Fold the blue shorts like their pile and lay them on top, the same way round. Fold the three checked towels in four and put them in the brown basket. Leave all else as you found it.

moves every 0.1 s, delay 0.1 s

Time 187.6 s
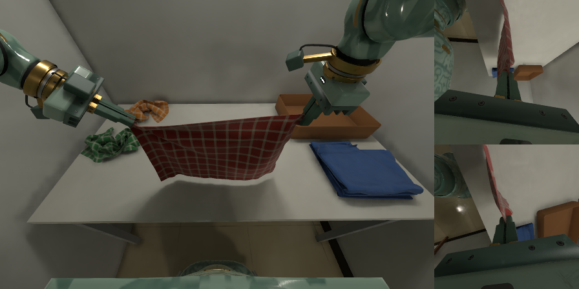C548 R555558322499598517498483598002e616502274 L448558319567573515500480598002e368534256 E500549

hold
hold
hold
hold
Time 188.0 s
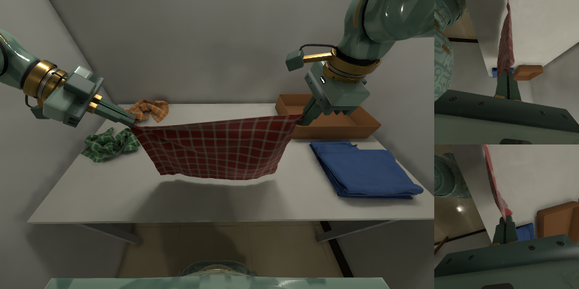C548 R555558322499598517498483598002e616502274 L448558319567573515500480598002e368534256 E500549

hold
hold
R500504505 L499505505499500501500
R500509510499500500500 L499510511
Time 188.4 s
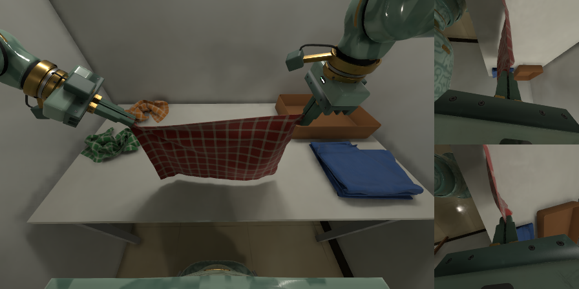C548 R555558322499598517498483598002e616502274 L448558319567573515500480598002e368534256 E500549

R500512513498500500500 L500512514499499502500
R501513514 L500513515499499502500
R501513514499500500500 L500513514498499502500
R500514514e493505511 L499514515
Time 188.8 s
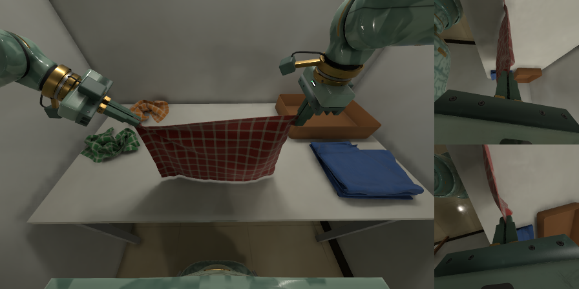C548 R555563327500599515498485599002e614504278 L448563325565575513500482598002e370534260 E500549

R500516517e493505511 L499516518499499502500
R500517518500499500500 L499517519
R500518519 L500518519500500502500
R500519520500500500500 L500519521500500503500
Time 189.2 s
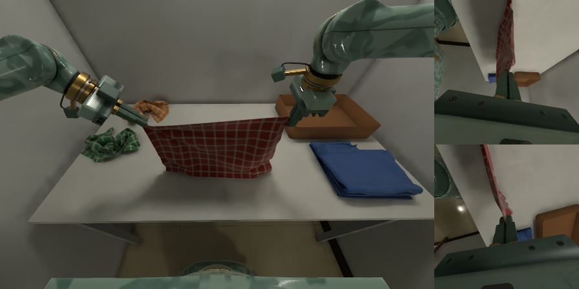C548 R555570334500599514498486599002e611507283 L448570332563576512500484599002e372536266 E500549

R500520521 L500520522500499503500
R500521522 L500521522
R499522522 L500522522501499502500
R499522522502500500500 L499521522502499503500
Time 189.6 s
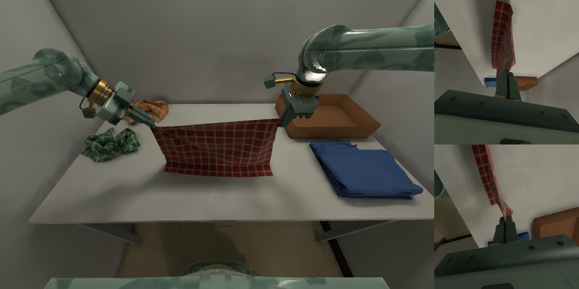C548 R554579343500599513498487599002e607513289 L447579341561579512501485599002e377539273 E500549

R500521521 L499521521502499503500
R500520520503500500500 L500520520502499502500
R500519520 L500520519502499502500
R500518518503499500500 L500518518502499502500
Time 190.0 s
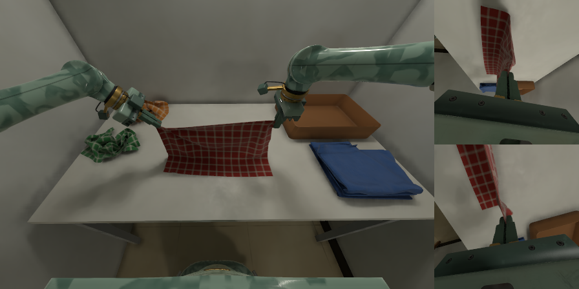C548 R554589353500599515498485599002e603519294 L447589351558580514500482598002e381543279 E500549

R500517517 L499517517502499502500
R499516516502500501500 L500516516502500502500
R499515514502500500500 L500515515502500502500
R500514513502500500500 L500514514
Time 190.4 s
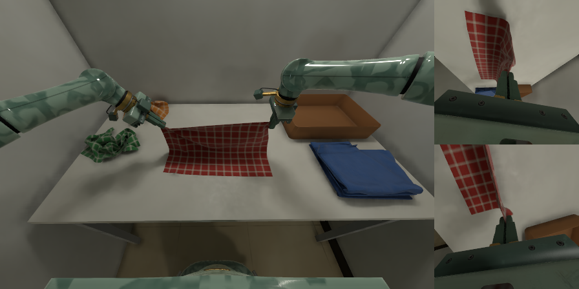C548 R554596361500598518498482598002e600525298 L447596358556582516501480598002e386546284 E500549

R500512512502500500500 L500513512502499501500
R500511511502500500500 L500511510502499501500
R500507506 L499506506
hold
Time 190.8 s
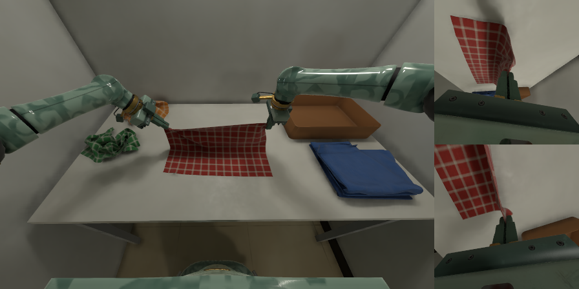C548 R554602366500598520498480598002e597530300 L447602364554582518500478597002e390549287 E500549

L500499500
hold
R500499500
hold
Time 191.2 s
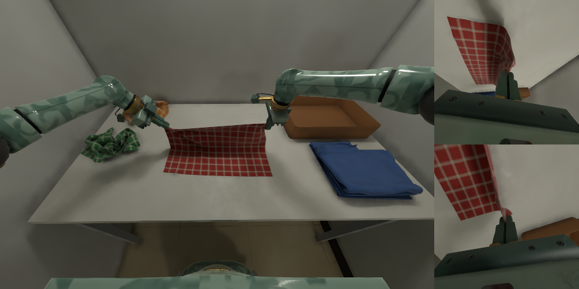C548 R554603367500598521498479598002e596530300 L447603365554582519500477597002e391549287 E500549

hold
hold
hold
hold
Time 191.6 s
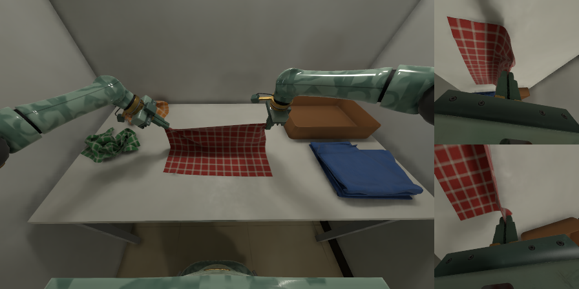C548 R554603367500598521498479598002e596530300 L447603365554582519500477597002e391549287 E500549

hold
hold
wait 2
R500503495502500500500e503496498 L500504496501500501500
R500507490503500501500 L500508493503500502500
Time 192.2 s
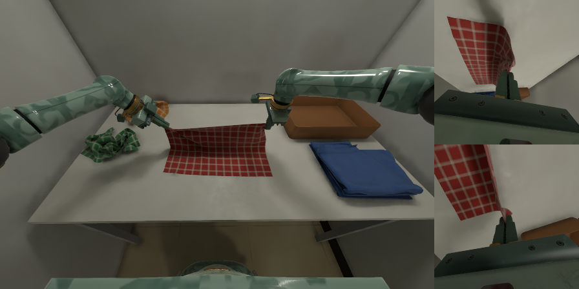C548 R554603367500598521498479598002e596530300 L447603364554582519500477597002e391549287 E500549

R500510488504500501500 L500510490503499502500
R500511487504501500500 L500510490503499501500
R500512486504501500500 L500511490504499501500
R499512485505500501500 L500513489504500502500
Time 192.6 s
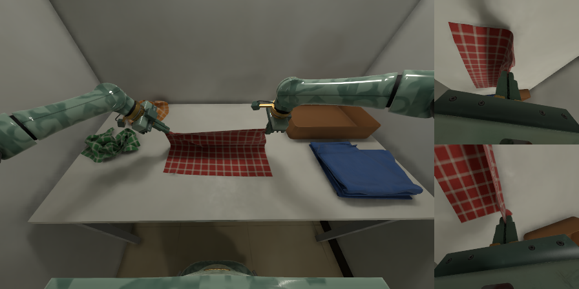C548 R554607363499597526499474597002e600530298 L447607361552583522500473596002e387551284 E500549

R500513484505501501500 L500513487504500502500e491500491
R500515483506501500500 L500514486505499502500
R500515482506501500500 L499515486505499503500
R499516481506501501500 L499517485505499503500
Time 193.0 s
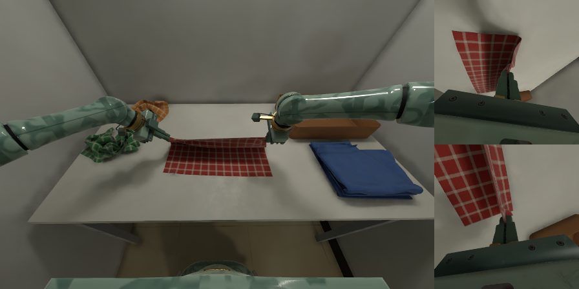C548 R554613356499594533500467594002e604532296 L447613356549582528501467594002e383551280 E500549

R500517480506501501500 L500517483506499503500
R500517480507500501500 L499518483506499503500
R500516480507500500500 L499516483506499503500
R500516480507501500500 L499517483505498504500
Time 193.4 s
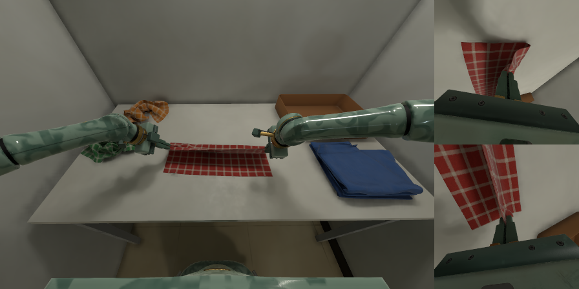C548 R553620348499591542501458591002e609536293 L447620350545582536501460591002e380553275 E500549

R499515481506501501500 L500516484505498504500
R500514482506500501500 L499514485505499504500
R500513483506500500500e504512496 L499513485505499504500
R499511485505500500500 L499512486505498503500
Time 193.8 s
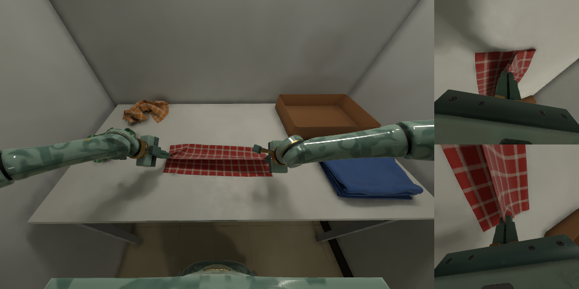C548 R553627340498586550503450586002e612543290 L447627343540582542502453588002e378556271 E500549

R499511486504500500500 L499511488504498503500
R500511486504501500500 L500510489504499503500
R501510487504501500500 L500509489504499503500
R500508489504500501500 L499509490503499502500
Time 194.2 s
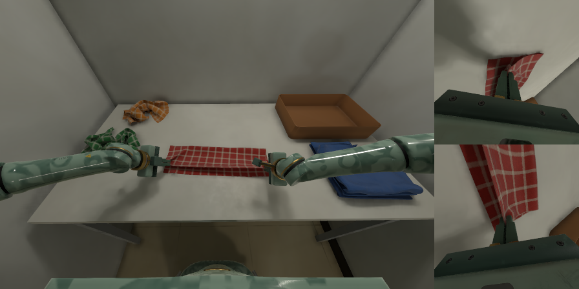C548 R553632334499583556503444583002e613548289 L447632337535580548503448585002e377560268 E500549

L499505493502500501500
R500501498501500500500 L499502497501500501500
hold
L500500500
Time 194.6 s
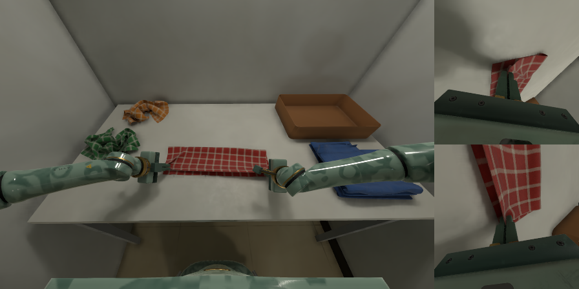C548 R553634331498581559504441581002e614551288 L446634334533580551503445584002e376562265 E500549

hold
hold
R500500499500500500520 L500500500500500500520
hold
hold
